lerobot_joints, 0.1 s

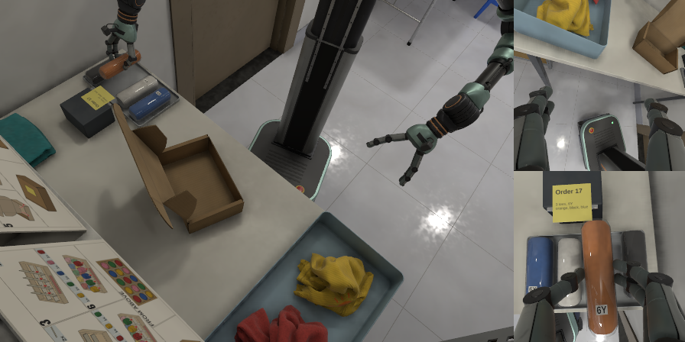R joints -32 63 80 64 -32 101, 348 -629 114, 37 -12 -92, -31 -95 0, 38, tips 0 -28 145, 12 27 146, -12 28 146. L joints -36 52 114 69 -34 84, 374 304 184, 49 -45 -75, -26 -89 37, 126, tips 0 75 146, 12 -74 147, -12 -74 146. Torso joints 912. Base. Camera 1111 64 1080, -51 -9 -86, -38 92 12
{"right_j1.pos": -31.5, "right_j2.pos": 63.3, "right_j3.pos": 79.8, "right_j4.pos": 64.2, "right_j5.pos": -31.7, "right_j6.pos": 101.0, "right_grip.pos": 30, "right_thumb_x.pos": 0.0, "right_thumb_y.pos": -28.0, "right_thumb_z.pos": 144.9, "right_index_x.pos": 11.5, "right_index_y.pos": 26.6, "right_index_z.pos": 146.2, "right_middle_x.pos": -11.5, "right_middle_y.pos": 27.6, "right_middle_z.pos": 146.5, "left_j1.pos": -36.0, "left_j2.pos": 52.3, "left_j3.pos": 114.4, "left_j4.pos": 69.3, "left_j5.pos": -34.0, "left_j6.pos": 84.0, "left_grip.pos": 100, "left_thumb_x.pos": 0.0, "left_thumb_y.pos": 75.3, "left_thumb_z.pos": 145.6, "left_index_x.pos": 11.5, "left_index_y.pos": -74.3, "left_index_z.pos": 146.7, "left_middle_x.pos": -11.5, "left_middle_y.pos": -74.3, "left_middle_z.pos": 146.5, "t1.pos": 911.9, "forward.pos": 0.0, "left.pos": 0.0, "turn_left.pos": 0.0}

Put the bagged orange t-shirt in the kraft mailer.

{"right_j1.pos": -35.3, "right_j2.pos": 65.9, "right_j3.pos": 90.2, "right_j4.pos": 53.5, "right_j5.pos": -32.8, "right_j6.pos": 120.7, "right_grip.pos": 18, "right_thumb_x.pos": 0.0, "right_thumb_y.pos": -16.5, "right_thumb_z.pos": 141.9, "right_index_x.pos": 11.5, "right_index_y.pos": 17.8, "right_index_z.pos": 144.2, "right_middle_x.pos": -11.5, "right_middle_y.pos": 18.6, "right_middle_z.pos": 144.4, "left_j1.pos": -36.1, "left_j2.pos": 52.4, "left_j3.pos": 114.3, "left_j4.pos": 69.4, "left_j5.pos": -34.0, "left_j6.pos": 83.9, "left_grip.pos": 100, "left_thumb_x.pos": 0.0, "left_thumb_y.pos": 75.1, "left_thumb_z.pos": 145.7, "left_index_x.pos": 11.5, "left_index_y.pos": -73.5, "left_index_z.pos": 146.7, "left_middle_x.pos": -11.5, "left_middle_y.pos": -73.4, "left_middle_z.pos": 146.5, "t1.pos": 911.8, "forward.pos": 0.1, "left.pos": 0.0, "turn_left.pos": 0.0}
